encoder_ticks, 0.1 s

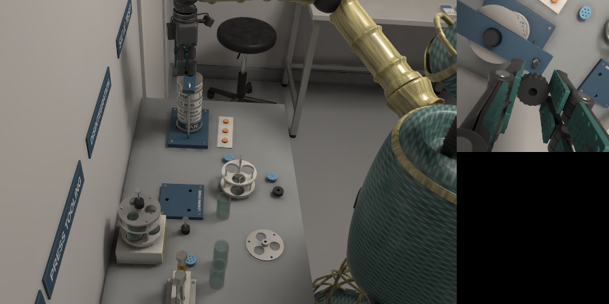R joints 116 31 84 88 112 99 -163, 773 -84 1096, 0 0 -100, -65 76 0, 28. Torso joints 498. Camera 187 951 1868, 28 -68 -68, -90 -44 7
3365,2404,3006,3049,3319,3172,193,28,498

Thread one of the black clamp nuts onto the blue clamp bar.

3363,2410,3004,3059,3317,3168,197,0,498
